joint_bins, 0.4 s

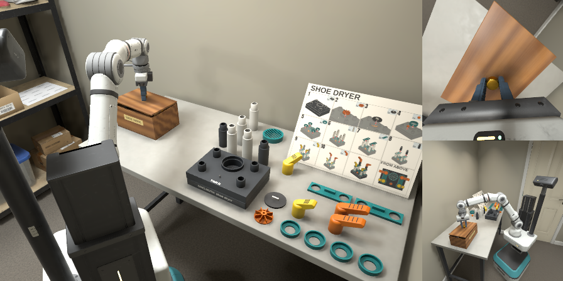R joints 28 31 72 4 78 80, 599 -270 151, 1 7 -100, 95 -32 -1, 27. Torso joints 305. Base. Camera -710 -45 752, 77 -32 -55, -41 -91 -4

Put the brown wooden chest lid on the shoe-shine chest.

124 125 136 117 118 133 37 128 128 128 128
